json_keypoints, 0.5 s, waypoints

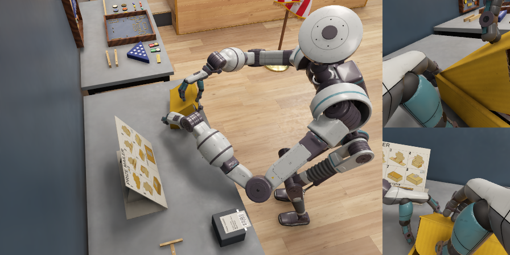R 744 -125 167, 16 45 -88, 97 11 23, 53, tips 20 21 153, 30 94 154, 6 94 154. L 817 -36 52, -2 -43 -90, -92 35 -14, 100, tips 22 2 154, 28 -120 154, 6 -118 154. Base. Camera 675 1175 1303, 4 -69 -72, -100 -3 -2
{"right": {"points": [725.2, -178.6, 273.2, 708.7, -129.0, 159.2, 779.1, -121.4, 175.6], "thumb": [20.1, 21.3, 152.7], "index": [30.2, 94.5, 154.2], "middle": [5.8, 94.2, 154.4]}, "left": {"points": [819.9, 14.8, 160.1, 761.7, -15.0, 42.9, 872.8, -57.5, 60.2], "thumb": [21.6, 1.6, 153.6], "index": [28.2, -120.1, 154.1], "middle": [5.6, -117.9, 154.5]}, "base": [0.0, 0.0, 0.000]}

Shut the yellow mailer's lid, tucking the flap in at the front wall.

{"right": {"points": [672.3, -181.4, 218.1, 695.7, -127.1, 107.9, 754.4, -120.8, 145.8], "thumb": [20.9, 24.9, 152.7], "index": [30.1, 94.6, 154.2], "middle": [5.7, 94.3, 155.0]}, "left": {"points": [817.9, 12.2, 159.3, 760.5, -17.7, 42.2, 869.6, -60.0, 59.2], "index": [31.3, -116.4, 155.1], "middle": [5.6, -118.1, 154.5]}, "base": [0.3, 0.0, 0.000]}
